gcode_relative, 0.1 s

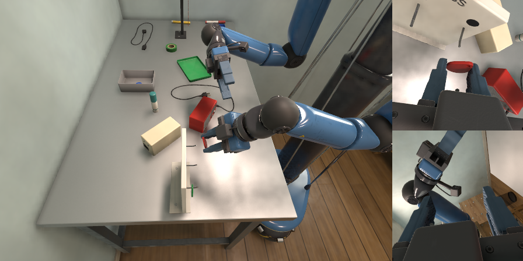R 393 -156 218, 33 91 -26, -23 -19 -96, 70. L 521 -60 139, 40 -48 -78, -35 -87 36, 31. Base. Camera 738 192 615, -35 -51 -79, -85 53 4

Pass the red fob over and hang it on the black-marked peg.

T2 G91 G1 X3.0 Y-1.1 Z-0.5 A0.0 B0.0 C0.0 S0.0
